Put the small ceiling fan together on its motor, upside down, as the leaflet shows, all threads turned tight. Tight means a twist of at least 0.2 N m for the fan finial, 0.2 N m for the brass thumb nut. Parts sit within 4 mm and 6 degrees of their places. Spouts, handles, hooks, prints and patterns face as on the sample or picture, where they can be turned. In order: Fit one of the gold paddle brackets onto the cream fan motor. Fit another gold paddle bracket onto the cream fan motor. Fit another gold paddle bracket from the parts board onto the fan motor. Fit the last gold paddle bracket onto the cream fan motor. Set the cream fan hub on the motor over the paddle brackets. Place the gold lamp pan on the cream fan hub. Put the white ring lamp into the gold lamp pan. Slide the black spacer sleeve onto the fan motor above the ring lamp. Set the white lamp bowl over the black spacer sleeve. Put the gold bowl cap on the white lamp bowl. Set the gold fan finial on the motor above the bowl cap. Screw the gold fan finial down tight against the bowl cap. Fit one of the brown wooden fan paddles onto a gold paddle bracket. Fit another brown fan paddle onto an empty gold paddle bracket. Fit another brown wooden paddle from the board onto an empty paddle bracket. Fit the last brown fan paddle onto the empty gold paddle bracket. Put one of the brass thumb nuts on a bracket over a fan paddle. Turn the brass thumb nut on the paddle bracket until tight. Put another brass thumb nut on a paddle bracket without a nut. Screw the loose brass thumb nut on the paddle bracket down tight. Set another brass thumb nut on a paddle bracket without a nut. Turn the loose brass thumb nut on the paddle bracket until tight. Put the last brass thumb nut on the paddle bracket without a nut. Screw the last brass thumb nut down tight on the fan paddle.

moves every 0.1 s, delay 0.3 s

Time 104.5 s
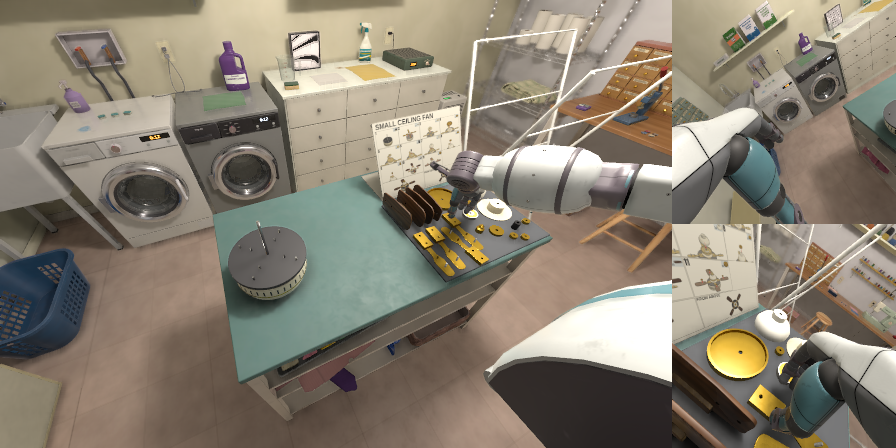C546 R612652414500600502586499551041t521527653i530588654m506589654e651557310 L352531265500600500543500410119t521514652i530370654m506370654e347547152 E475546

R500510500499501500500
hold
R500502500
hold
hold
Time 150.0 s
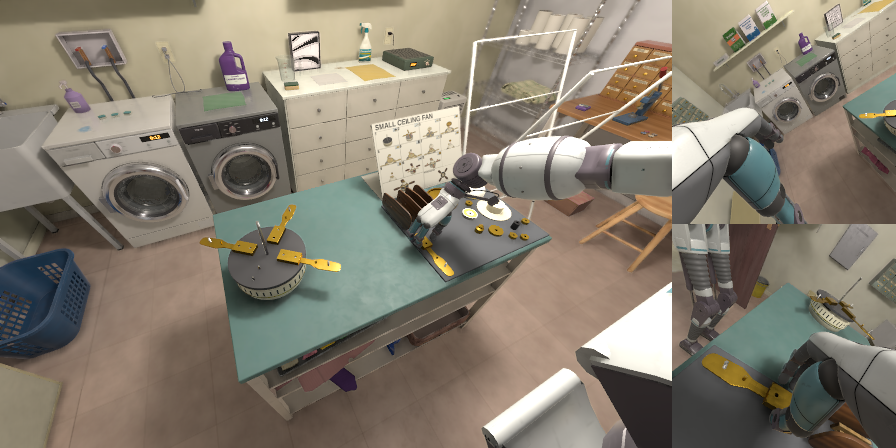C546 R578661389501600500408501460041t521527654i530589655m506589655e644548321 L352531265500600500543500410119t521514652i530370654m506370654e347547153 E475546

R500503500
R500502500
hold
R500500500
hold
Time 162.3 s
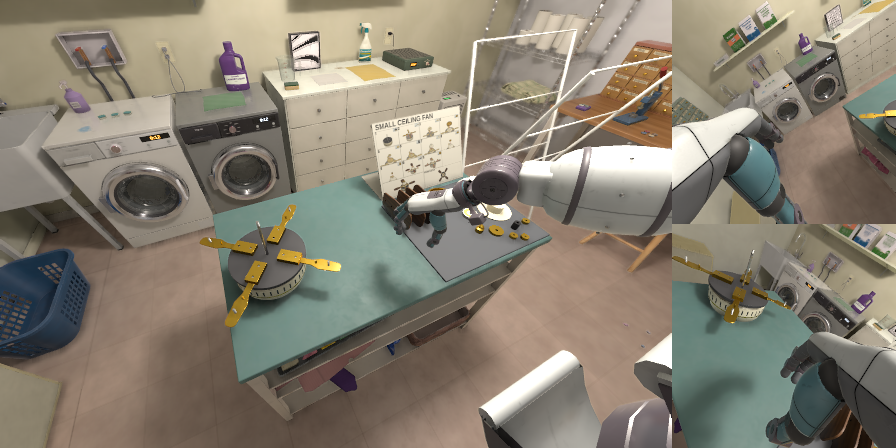C546 R562633369499600498420500560070t521513653i530603655m506603655e665543287 L352531265500600500543500410119t521514652i530370654m506370654e347547153 E475546

R564508530500505499500e503503490
R563506532501506499500e501502496
R563507534501506499500e500502500
R562507535501506499500e498501507
R561509535500507499500e497501511
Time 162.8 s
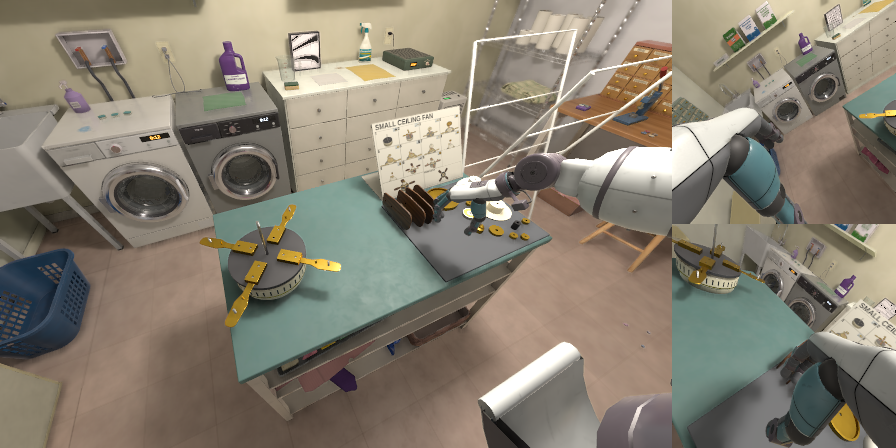C546 R595636384499600498426501567070t521513653i530603655m506603655e668546277 L352531265500600500543500410119t521514652i530370654m506370654e347547153 E475546

R560508536501507499500e495500516
R559509538501507499500e491498523
R558510540501507499500e488498529
R556510543501508498500
R553512544501508498500
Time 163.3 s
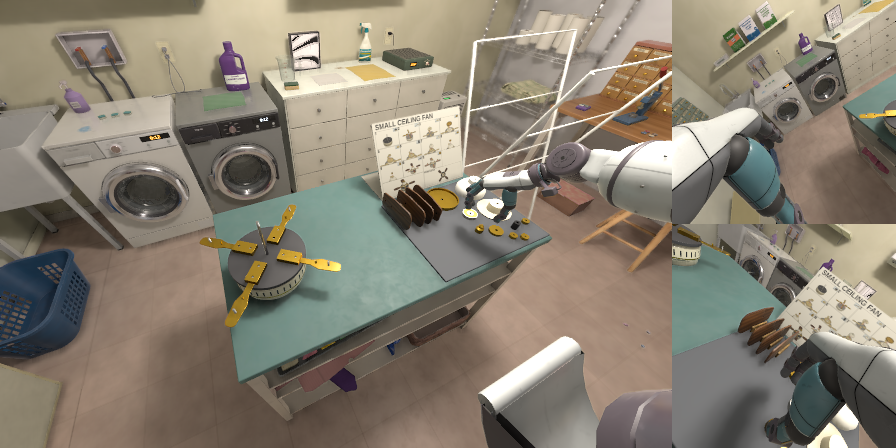C546 R626640402499600499434500575070t521513653i530603655m506603655e667547281 L352531265500600500543500410119t521514652i530370654m506370654e347547153 E475546

R546514544501509498500
R536514541501509498500
R521516532500507498500
R509517522500504499500
R502516511501502499500
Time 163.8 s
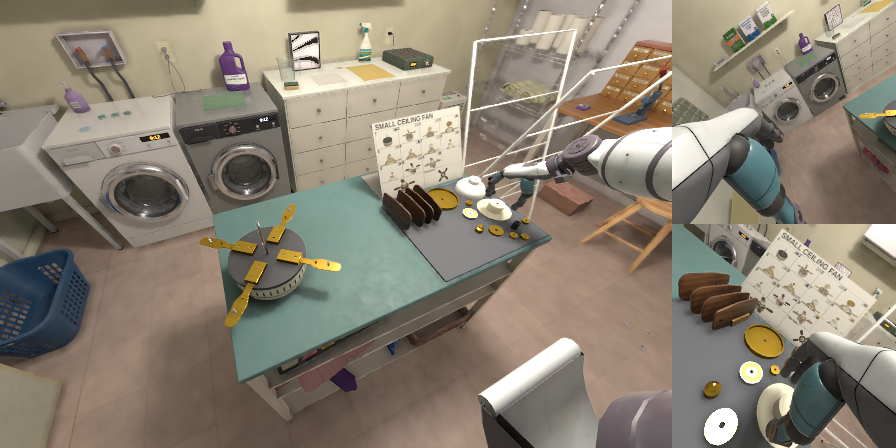C546 R653646423499600500445500584070t521513653i530603655m506603655e658544300 L352531265500600500543500410119t521514652i530370654m506370654e347547153 E475546

R500514503
hold
R499503499
hold
hold
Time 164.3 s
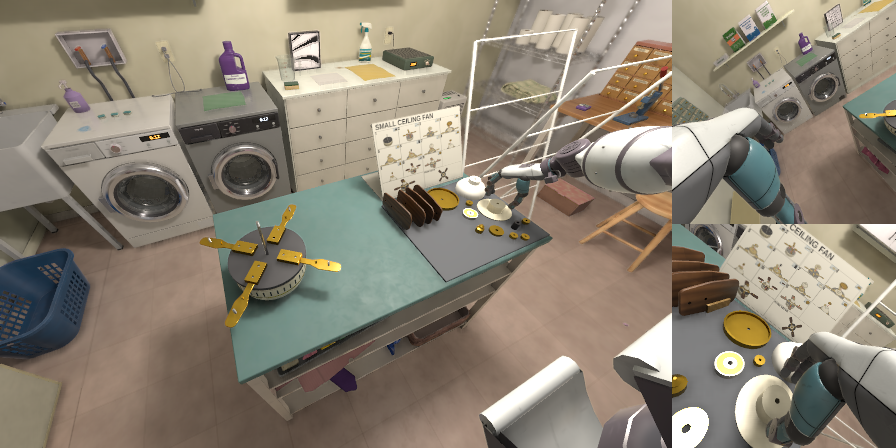C546 R657653430501600500450500586070t521513653i530603655m506603655e650546314 L352531265500600500543500410119t521514652i530370654m506370654e347547152 E475546

hold
R500501500
R500503500499501500500e500505500
R500505500
R500506499
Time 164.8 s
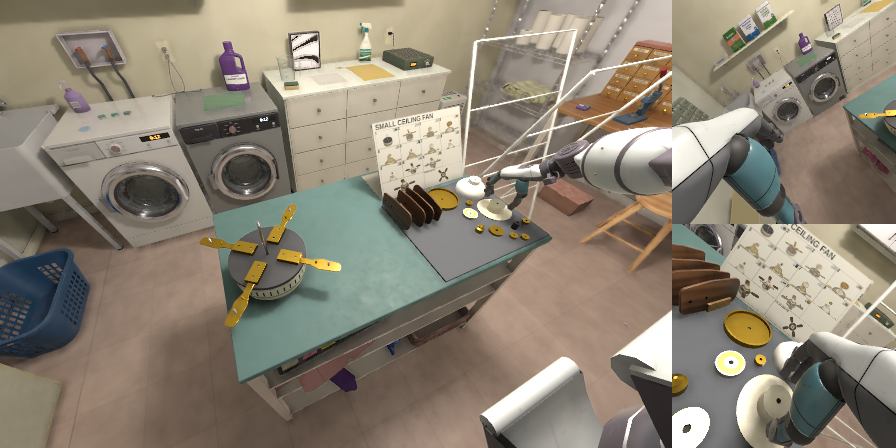C546 R657653430501600501450500586070t521513653i530603655m506603655e650546314 L352531265500600500543500410119t521514652i530370654m506370654e347547153 E475546

R499505500
R499505500
R500505500
R500505500e500507500
R500506500
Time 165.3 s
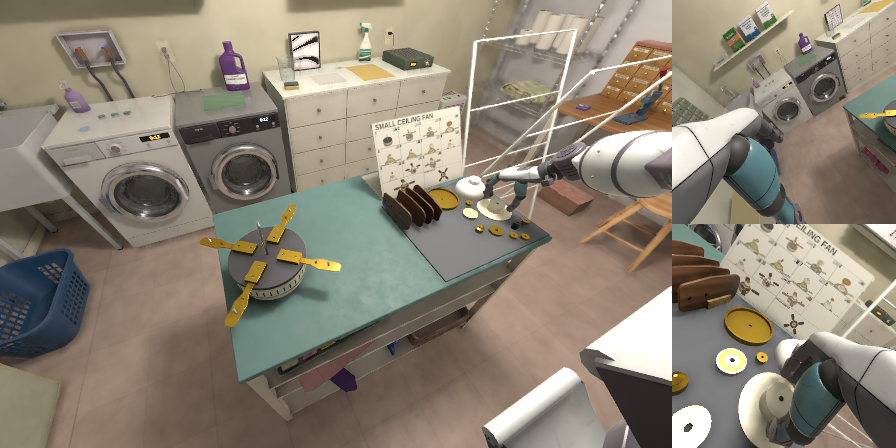C546 R657656430501600500450501587070t521513653i530603655m506603655e649548314 L352531265500600500543500410119t521514652i530370654m506370654e347547153 E475546

R500506500
R499503501
R499503500
hold
hold
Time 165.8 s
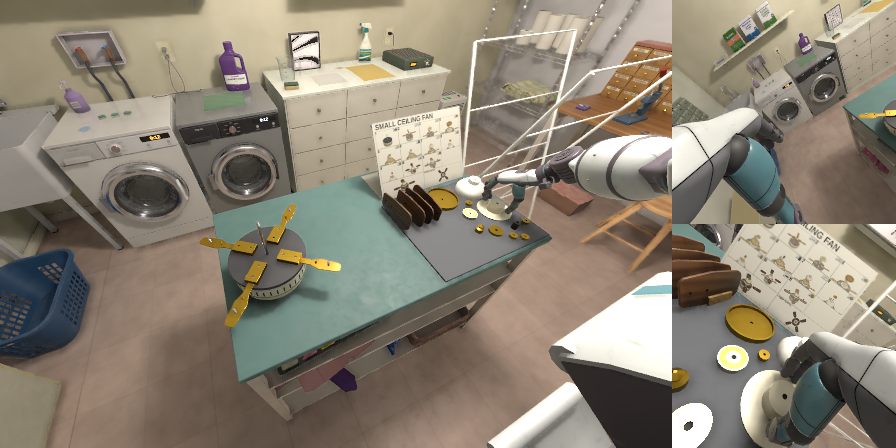C546 R657658430501600500450501587070t521513653i530603655m506603655e649550315 L352531265500600500543500410119t521514652i530370654m506370654e347547153 E475546

hold
Rt500503500i500498500m500498500
Rt500506500i500495500m500495500
Rm500495500
Rt500505500i500495500m500495500
Rt500504500i500495500m500495500
Ri500495500m500495500
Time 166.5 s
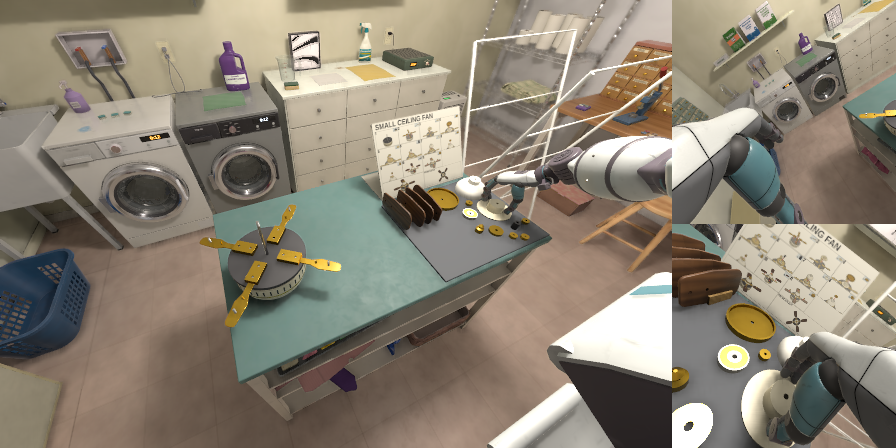C546 R657659430501600500450501587066t521515653i530601655m506601655e648550315 L352531265500600500543500410119t521514652i530370654m506370654e347547153 E475546

Rt500503500i500494500m500495500
Rt500504500i500494500m500495500
Rt500504500i500494500m500495500
Rt500499500i500499500m500495500
Rt500501500i500498500m500499500
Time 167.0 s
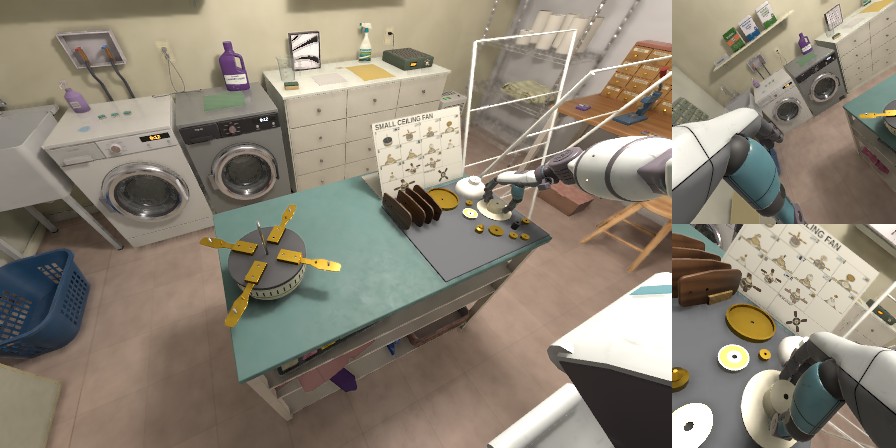C546 R657659430501600500450501587052t521521653i530593655m506593655e648550315 L352531265500600500543500410119t521514652i530370654m506370654e347547153 E475546

Rt500506499i500496499m500499499
Rt501512499i499493499m500499499
Rt501514498i499492498m500497499
R500499500
R500497500t501513498i500490498m500495499
R500493500
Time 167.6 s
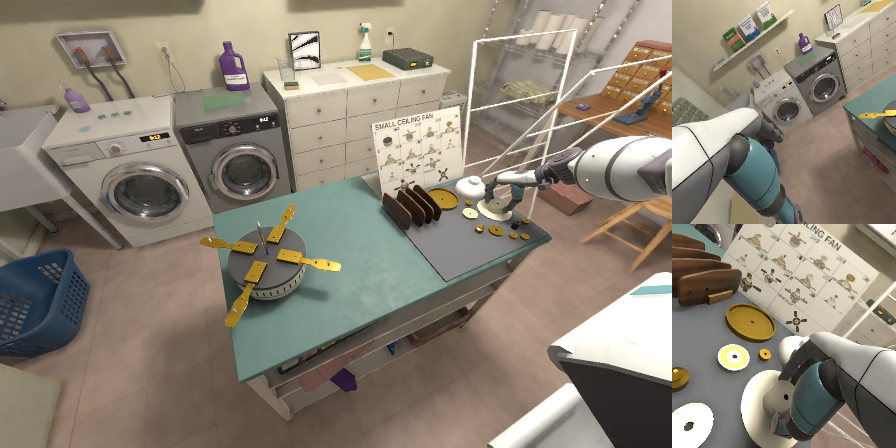C546 R657659430501600500450501587046t521523653i530589655m506590654e648550315 L352531265500600500543500410119t521514652i530370654m506370654e347547153 E475546

R500487500
R500483500
R500483500
R501487500
R501493500
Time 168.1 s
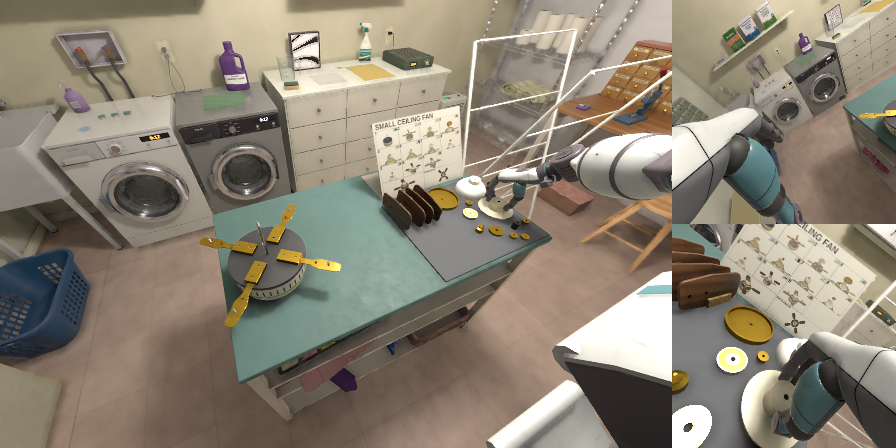C546 R657656430501600500450501587045t521523653i530589655m506589654e649549314 L352531265500600500543500410119t521514652i530370654m506370654e347547152 E475546

hold
hold
R499493500
R497486499500499500500
R488477496500496500500
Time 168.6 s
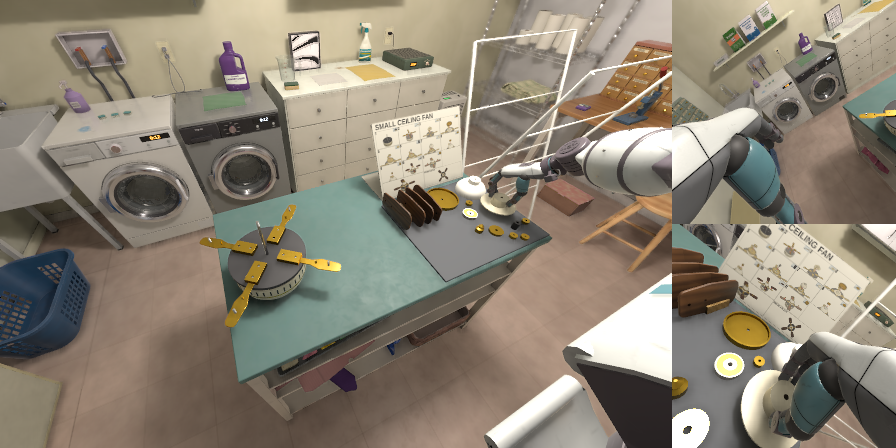C546 R657651430501600500450501587045t521523653i530589655m506589654e651548312 L352531265500600500543500410119t521514652i530370654m506370654e347547153 E475546

R477472491500493500500
R461470486500491500500
R448472482500490500500
R439474480500490500500
R436476478500491500500
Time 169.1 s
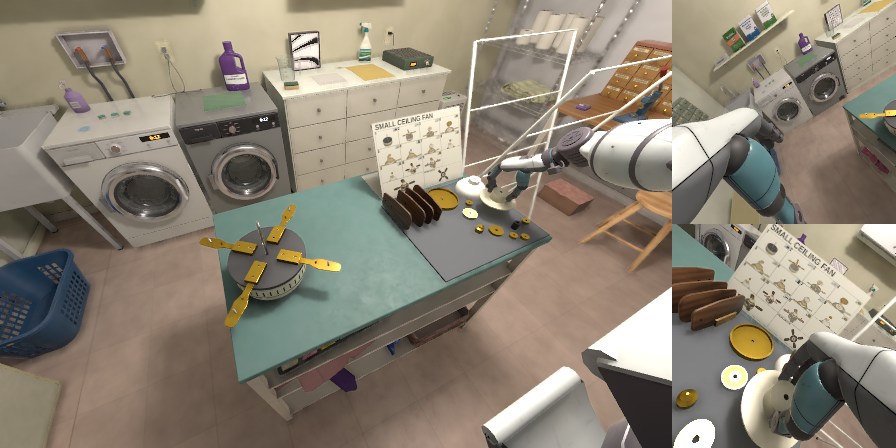C546 R651642428501600500445500583045t521523653i530589655m506589654e654545307 L352531265500600500543500410119t521514652i530370654m506370654e347547152 E475546

R434479477499492501500
R434481477499492501500
R433482478499492501500
R433482478500493501500
R433483477500493501500
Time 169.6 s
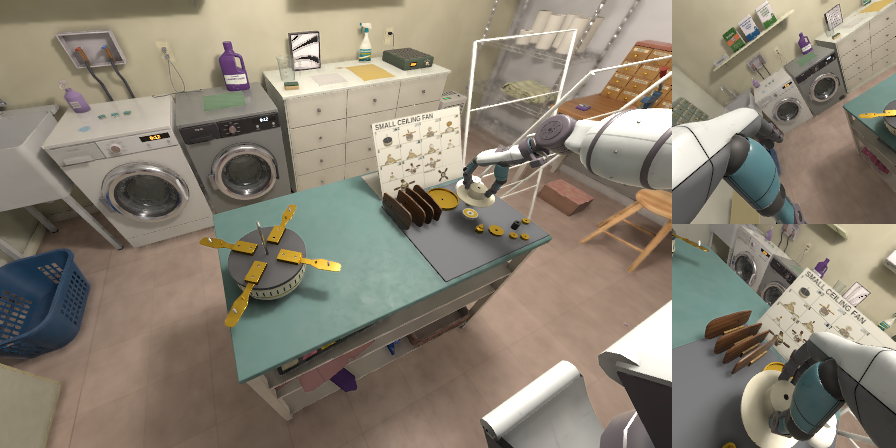C546 R620630418502600501433501574045t521523653i530589655m506589654e660543297 L352531265500600500543500410119t521514652i530370654m506370654e347547153 E475546

R434484477499493501500
R433485477499493501500
R433485477499493500500
R433485477500493500500
R433484478500494501500
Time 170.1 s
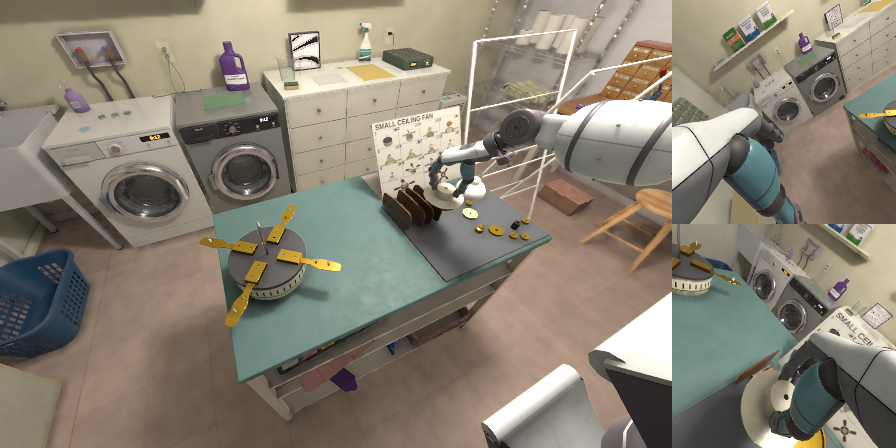C546 R586622407501600501424501565045t521523653i530589655m506589654e661542296 L352531265500600500543500410119t521514652i530370654m506370654e347547153 E475546

R433486477500494501500
R433486477500493501500e484496527
R433486477500493500500e480495530
R429484476500493500500e476494534
R427485475500493500500e470495538
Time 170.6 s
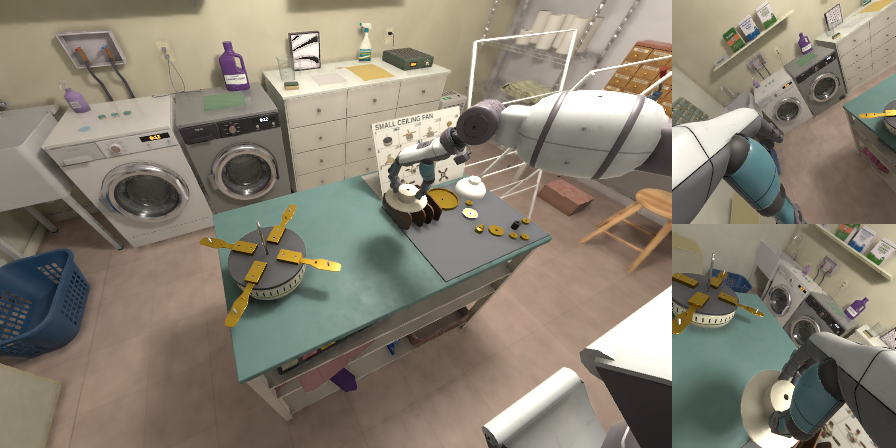C546 R552615396501600501417501556045t521523653i530589655m506589654e656542305 L352531265500600500543500410119t521514652i530370654m506370654e347547153 E475546

R433487477499493501500e469496536
R433487477500493501500e466495537
R433487477500493501500e462495538
R434488478500493500500e458494538
R433487477500493500500e455494537
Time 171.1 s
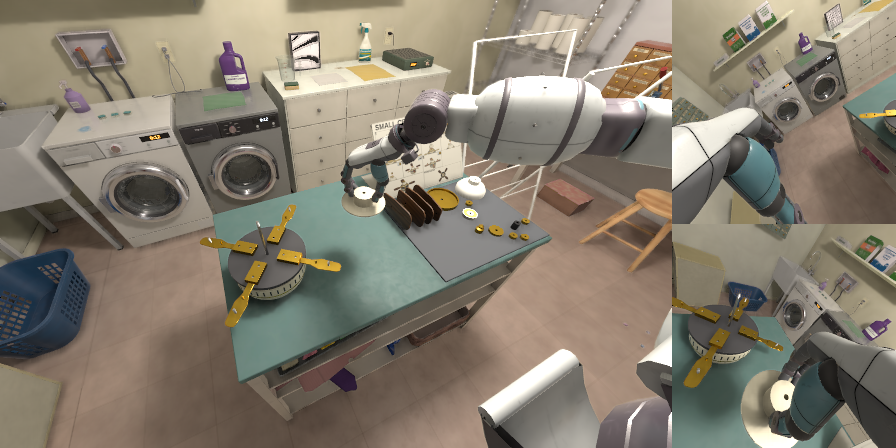C546 R518608384501600501411501546045t521523653i530589655m506589655e643540322 L352531265500600500543500410119t521514652i530370654m506370654e347547153 E475546

R433488477500492501500e451493536
R433489476500492501500e449494534
R433489477500491501500e445494532
R434488478500491501500e443493529
R443493480500490500500e448496524
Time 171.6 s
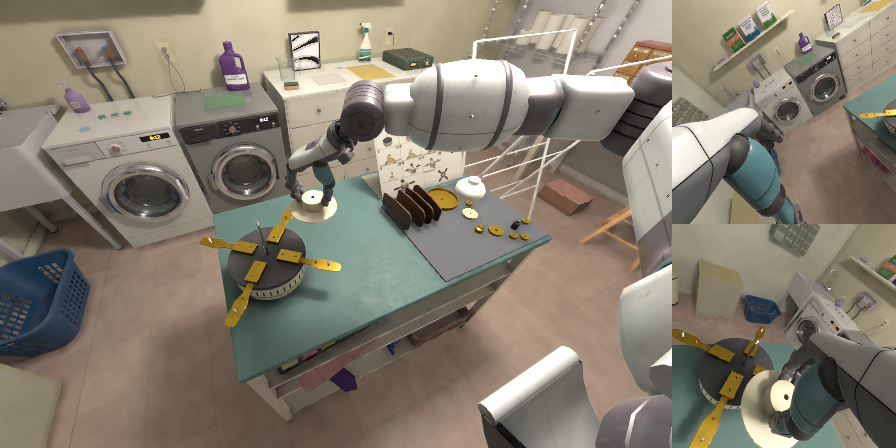C546 R487603374501600501406501535045t521523653i530589655m506589655e621537341 L352531265500600500543500410119t521514652i530370654m506370654e347547153 E475546

R453496483500490500500e456498518
R469501489501492501500e472500510
R483507494500495501500
R495511498
R499511499
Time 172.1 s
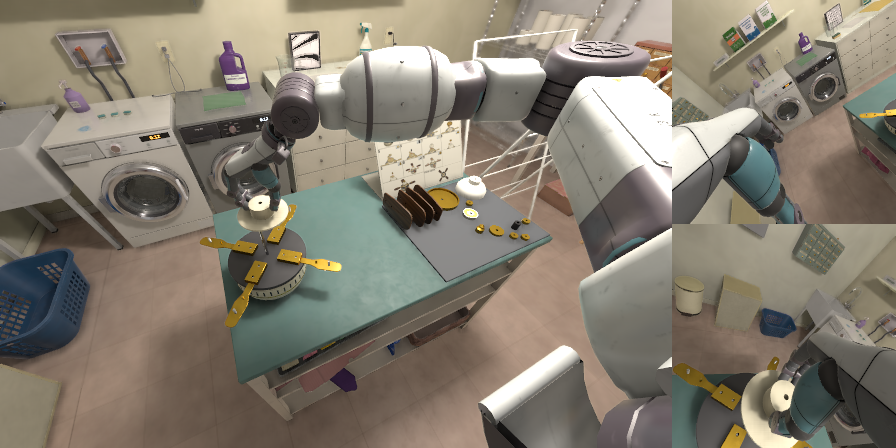C546 R455598363501600501402501518045t521523653i530589655m506589655e595534355 L353531265500600500543500410119t521514652i530370654m506370654e347547152 E475546

R500507500
hold
hold
hold
hold
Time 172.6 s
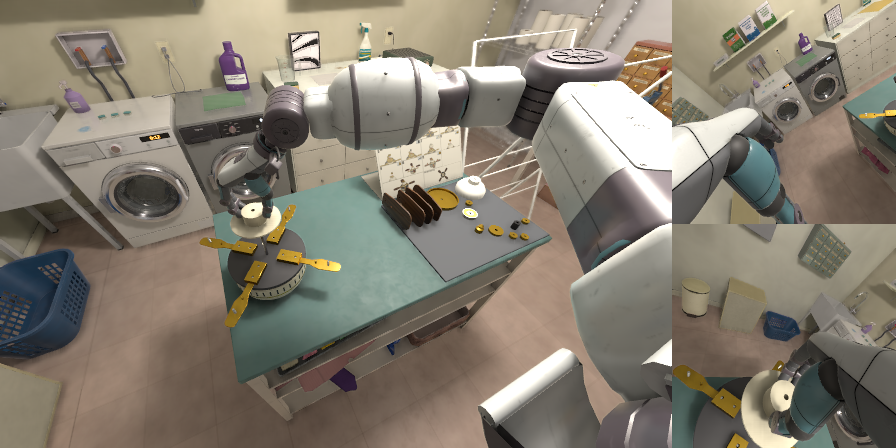C546 R451603362500600501401500515045t521523653i530589655m506589655e589536356 L352531265500600500543500410119t521514652i530370654m506370654e347547152 E475546

R501500499t500513498
R501502499
R501504499
R501506500
R500506500
R500505500
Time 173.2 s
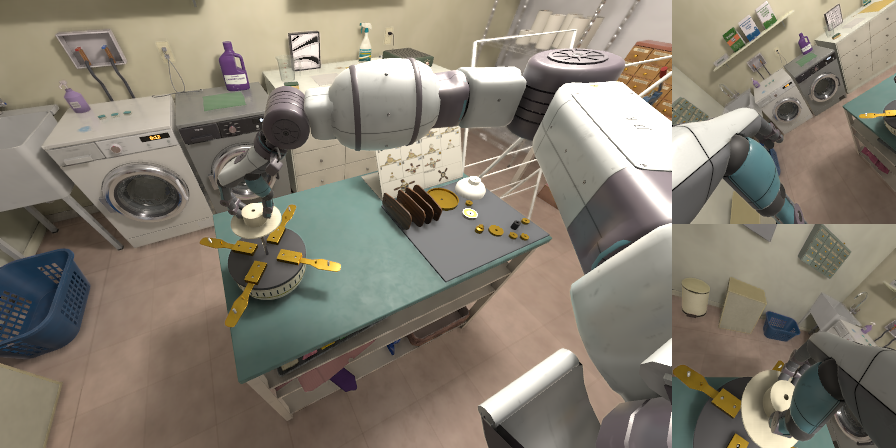C546 R451603362500600501401500515045t521523653i530589655m506589655e590536356 L352531265500600500543500410119t521514652i530370654m506370654e347547153 E475546

R500503500
hold
hold
hold
R500504500
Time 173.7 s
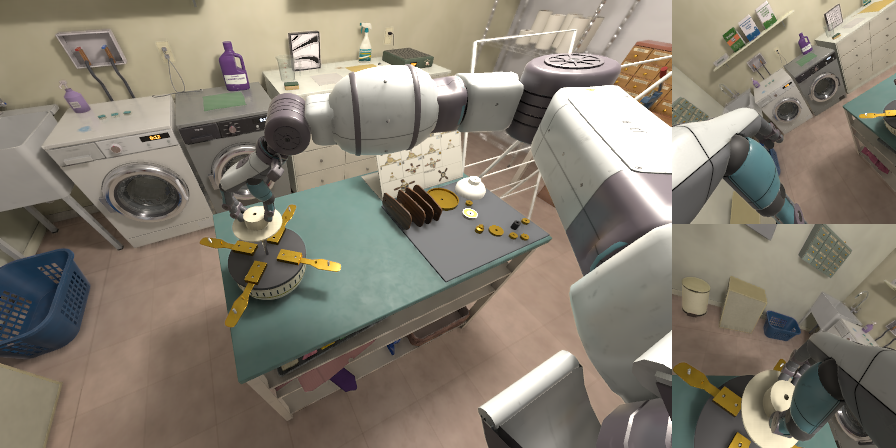C546 R452606362500600501401500515045t521523653i530589655m506589655e590538356 L352531265500600500543500410119t521514652i530370654m506370654e347547153 E475546

R500511500
R500519500500500501500
R500523500e500510500
R500528500e498511501
R500525500e497510501
R500526500e497512500
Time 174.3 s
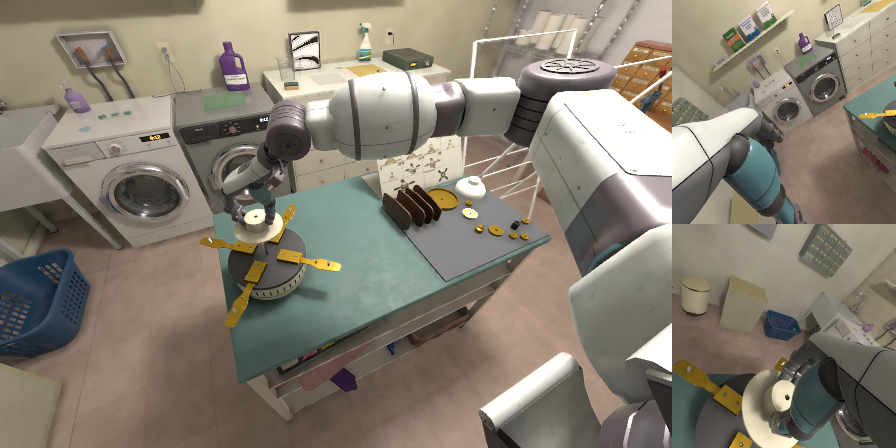C546 R452610362500600501401500515045t521523653i530588655m506589655e590540357 L352531265500600500543500410119t521514652i530370654m506370654e347547153 E475546

R500525500e497512500
R500526501
R501527500
R500521501
R500516500
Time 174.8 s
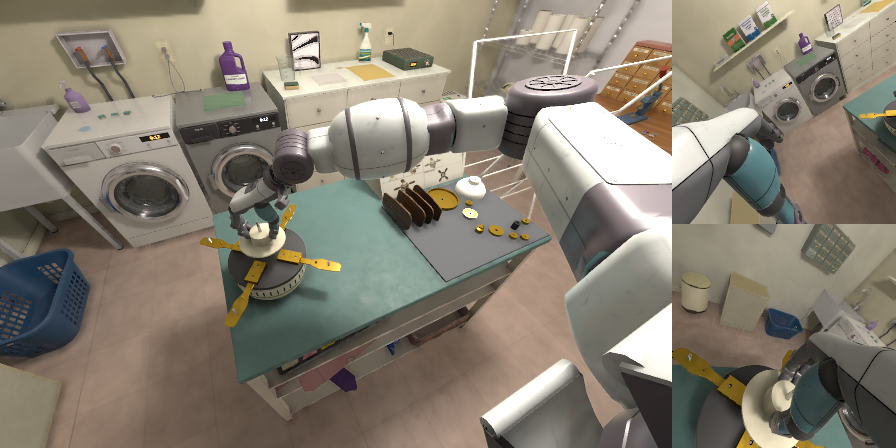C546 R451624362500600501401499515045t521523653i530588655m506589654e589546357 L352531265500600500543500410119t521514652i530370654m506370654e347547153 E475546

R500511500
R500507500
hold
hold
hold
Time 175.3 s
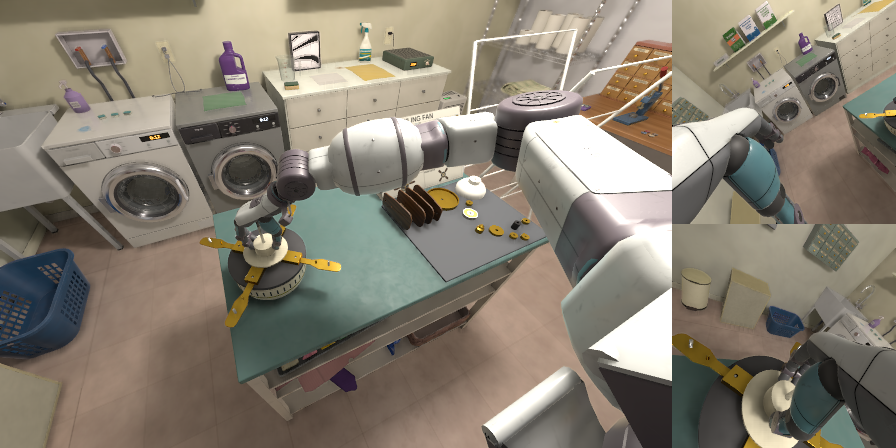C546 R452634362500600501401500515045t521523653i530588655m506589655e588551357 L352531265500600500543500410119t521514652i530370654m506370654e347547153 E475546

R500500501t501513498i499493499
Rt500504500i499506499m501500499
Rt498481501i499533496m500521498
Rt503451492i500553487m500544492
R500500500t503438481i500560479m500562481
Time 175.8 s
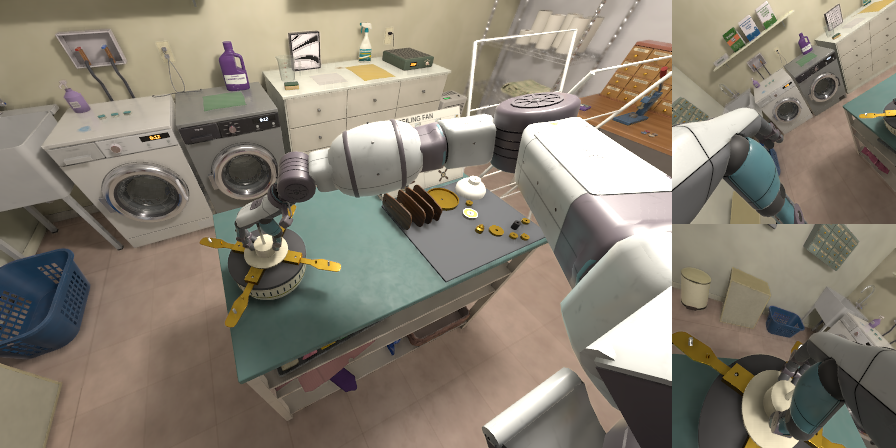C546 R452635362500600501401499515045t521523653i530588655m506589654e588552357 L352531265500600500543500410119t521514652i530370654m506370654e347547153 E475546

Rt500453480i500539482
Rt497474482
Rt498491490i500509494m500511493
Ri500505496m500507495
Rt501499497
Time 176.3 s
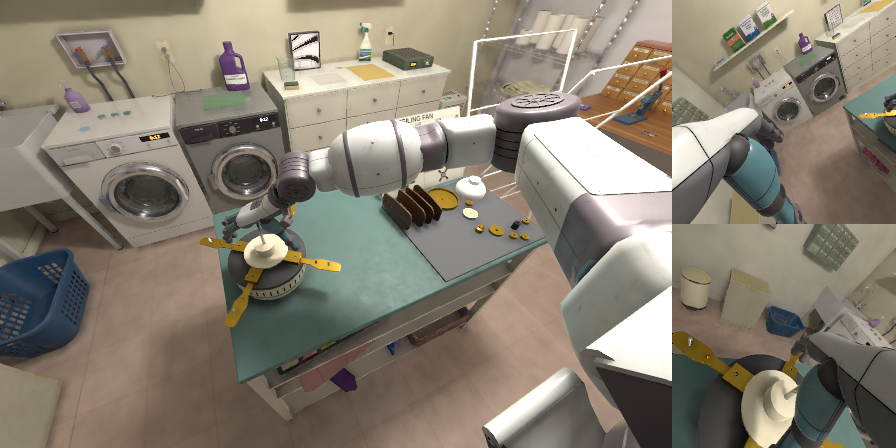C546 R452635362500600501401499515119t522462638i530653635m506652637e588552357 L352531265500600500543500410119t521514652i530370654m506370654e347547153 E475546

Rt500501501i500498502m500499502
Rt500505504i500494506m500493507
R500499500t500507508i500491509m500490509
Rt500511510i500489510m500489510
Rt500512509i500488510m500489509
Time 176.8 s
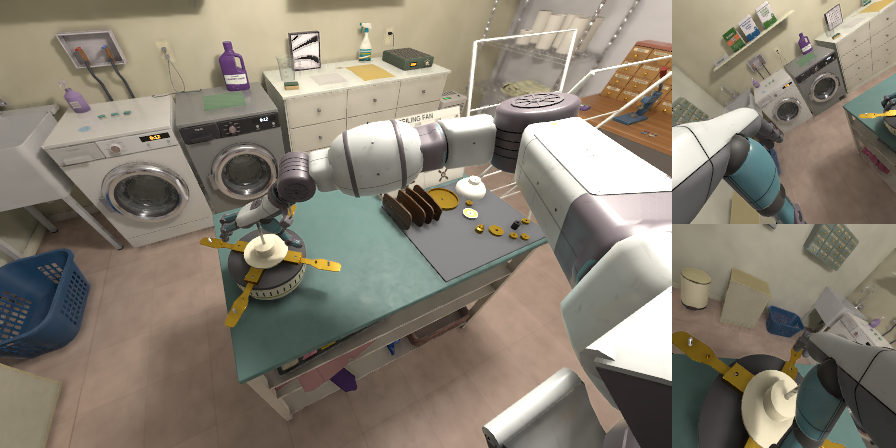C546 R452635362500600501401499515119t521457631i530658632m506659633e588552357 L352531265500600500543500410119t521514652i530370654m506370654e347547153 E475546

Rt500511507i500488509m500489508
Ri500494504m500494504
Rt500505503i500496503m500496503
Rt500503502
Rt500499500m500499500
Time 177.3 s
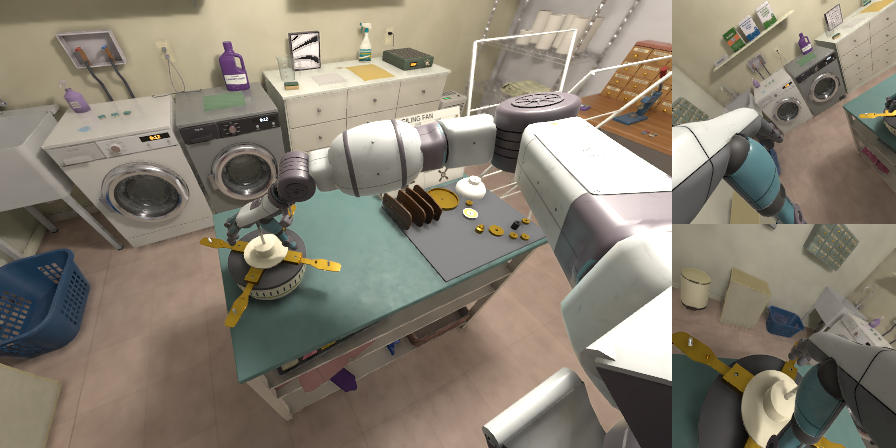C546 R452635362500600501401499515119t521472644i530642646m506642647e588552357 L352531265500600500543500410119t521514652i530370654m506370654e347547153 E475546

Rt500496497i500496501m500498500
Rt500497498i500499500m499500500
Rt500502501
Rt500503501i501500500
R500499500t500507502i500496501m500498500
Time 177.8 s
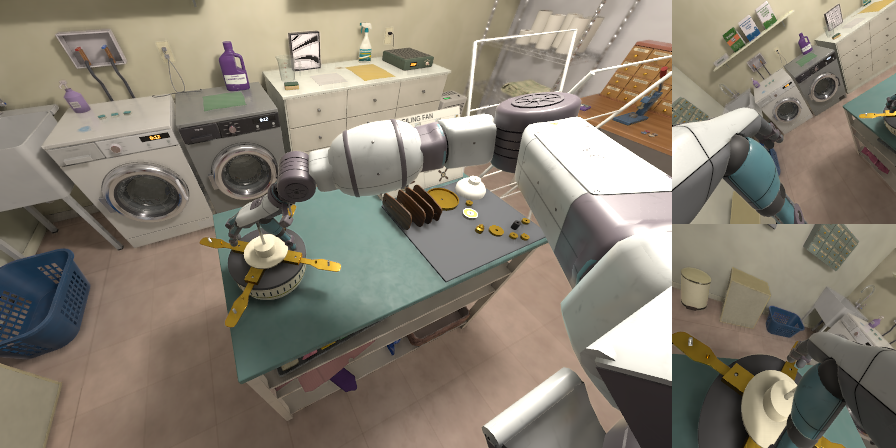C546 R452635362500600501401499515119t521473645i530638649m506639649e588552357 L352531265500600500543500410119t521514652i530370654m506370654e347547153 E475546

R500494500t500501501i500501500m501500500
R500487500
R500478500t500498500i500503499e502486501
R500473500e502483501
R500469500e503483500
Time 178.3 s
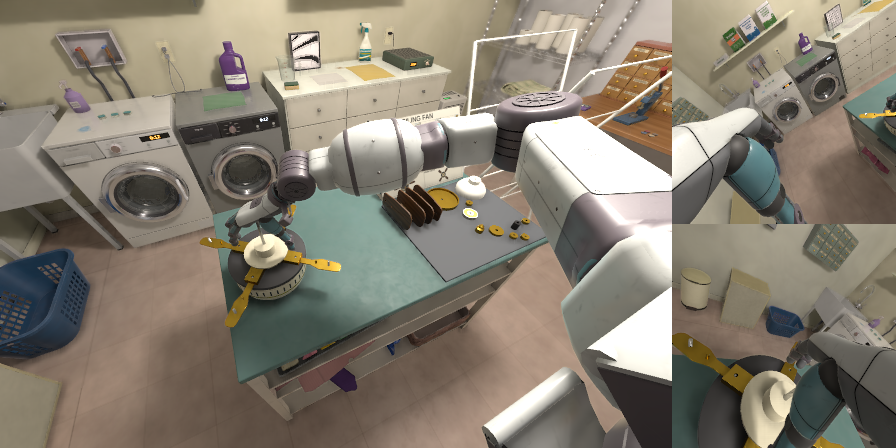C546 R452633362500600501401499515119t521478646i530638649m506639649e588552357 L352531265500600500543500410119t521514652i530370654m506370654e347547153 E475546

R500468499e503485499
R500468500e502484499
R500469500
R500470500
R501472501
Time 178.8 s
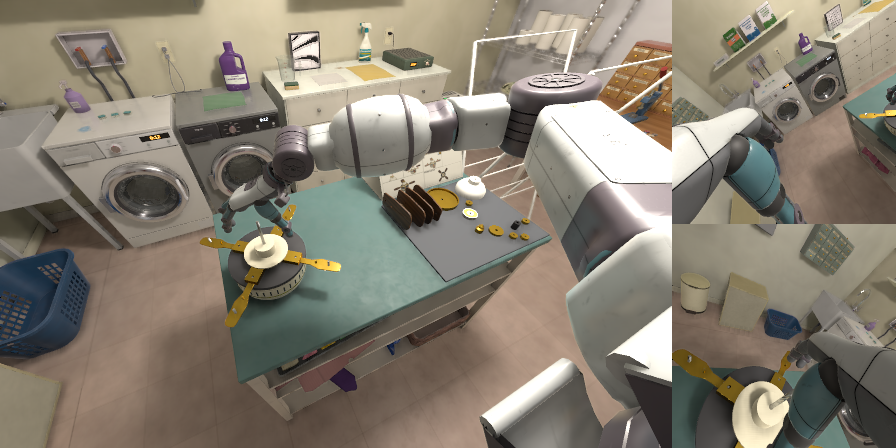C546 R452619362499600501401499515119t521477647i530639648m506640649e589545357 L352531265500600500543500410119t521514652i530370654m506370654e347547153 E475546

R506478504500501500500
R515487508500502500500
R530497516500504500500e528497490
R544502524500504500500e539499485
R555506530500505500500e547502480
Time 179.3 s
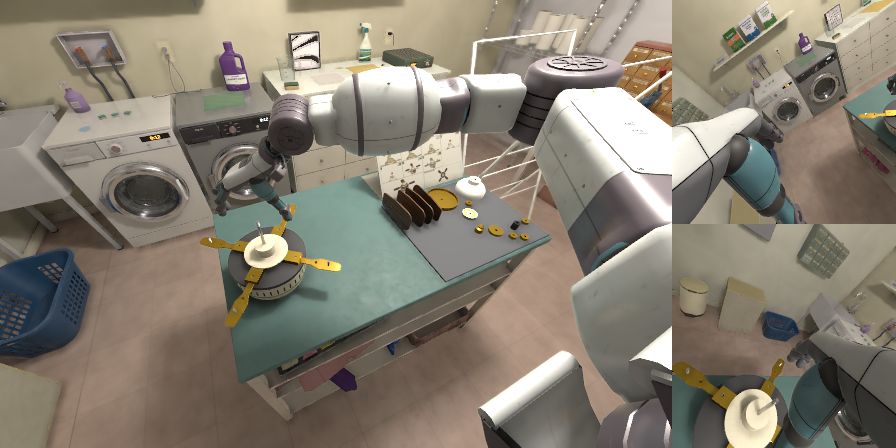C546 R453606363499600501401499516119t521477647i530639648m506640649e591538356 L352531265500600500543500410119t521514652i530370654m506370654e347547153 E475546

R561508532499504500500e549505476
R563509533500504500500e548505473
R563510534500504500500e545505472
R562511533500504500500e540505473
R562512533500504500500e535505474
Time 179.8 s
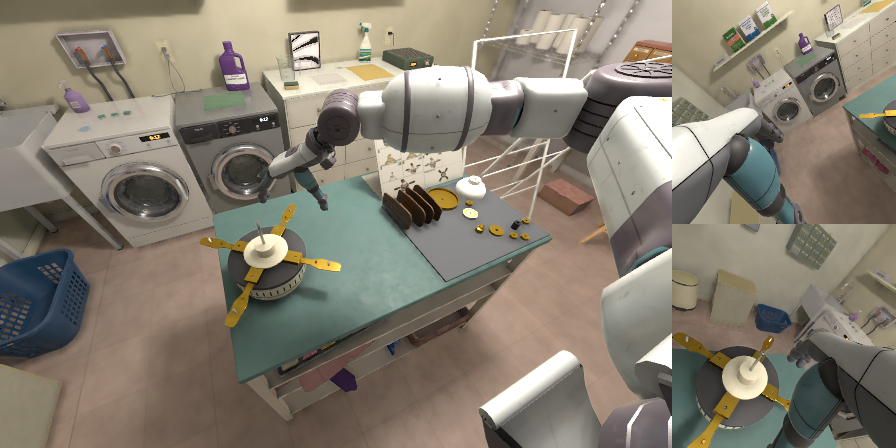C546 R478607376499600501403499523119t521477647i530639648m506640649e611539348 L352531265500600500543500410119t521514652i530370654m506370654e347547153 E475546

R562512534500504499500e533505474
R563512534500503499500e528504476
R563513534500503499500e525504477
R562513534500503500500e522503479
R562513533500504500500e518503482
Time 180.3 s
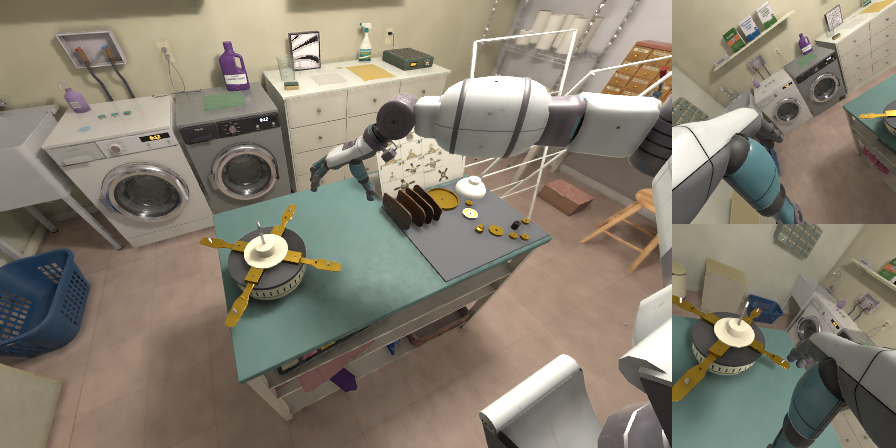C546 R510613393499600501404499529119t521477647i530639648m506640649e631541334 L352531265500600500543500410119t521514652i530370654m506370654e347547153 E475546

R562515533500504500500e515504484
R562513534500503500500e511503488
R562515533500503499500
R561518532500503499500
R561516533501504500500
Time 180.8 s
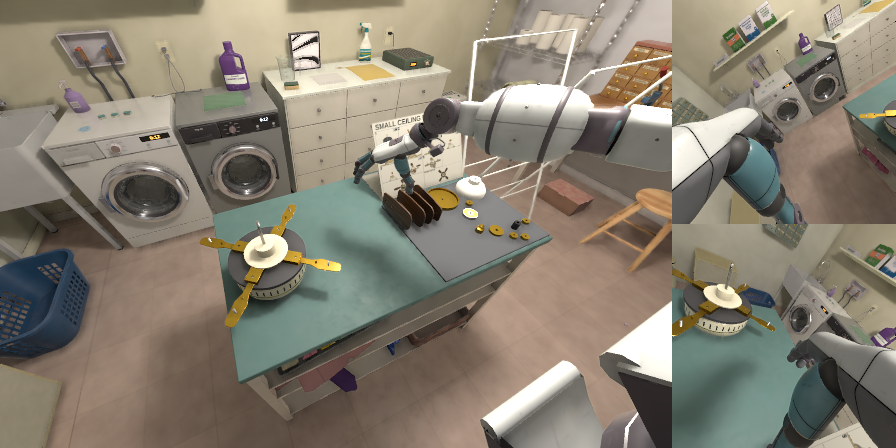C546 R542620409499600501406498535119t521477647i530639648m506640649e642543323 L352531265500600500543500410119t521514652i530370654m506370654e347547153 E475546

R561518533501504500500
R561520533500504499500e496504504
R560521533500504499500e492505508
R559522533501504499500e490507510
R558527531501504499500e486512514
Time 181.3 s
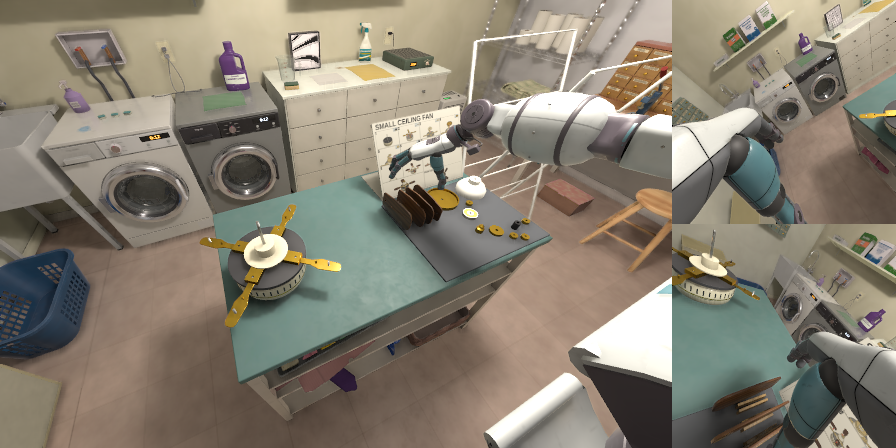C546 R573628426498600501408498540119t521477647i530639648m506640649e645546320 L352531265500600500543500410119t521514652i530370654m506370654e347547153 E475546

R555532529500505499500e481517519
R545535525500505500500e479519518
R534538519501504499500
R519537511501503499500
R508532505
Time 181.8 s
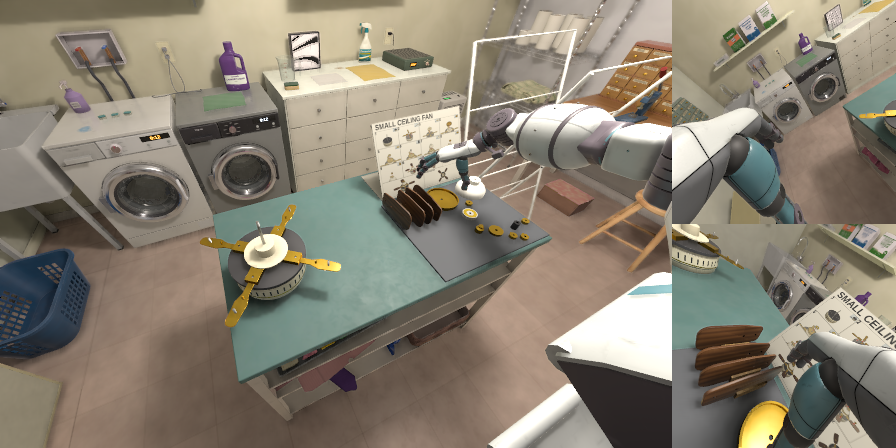C546 R603641441498600501412498547119t521477646i530639648m506640649e638551327 L352531265500600500543500410119t521514652i530370654m506370654e347547153 E475546

R501525501
R500517500
R499508500
hold
hold
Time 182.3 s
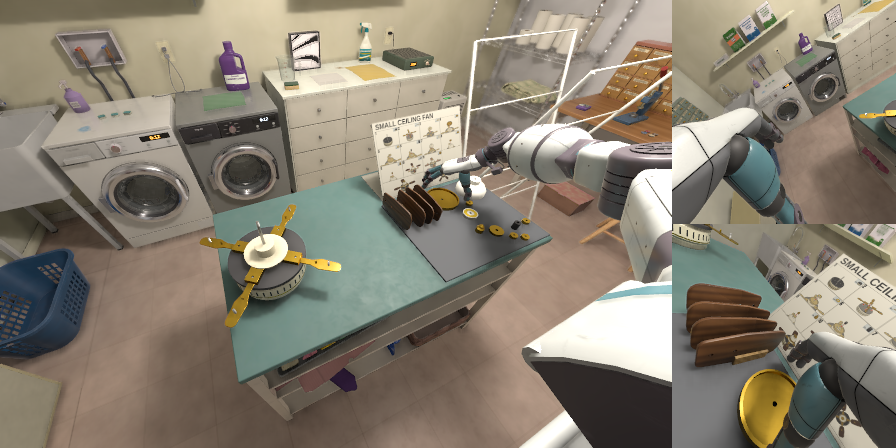C546 R611657445498600502413498549119t521477646i530639648m506640649e630561332 L352531265500600500543500410119t521514652i530370654m506370654e347547153 E475546

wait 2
R500501500
R501503499500501500500
R501504499
R500505499
R500505500
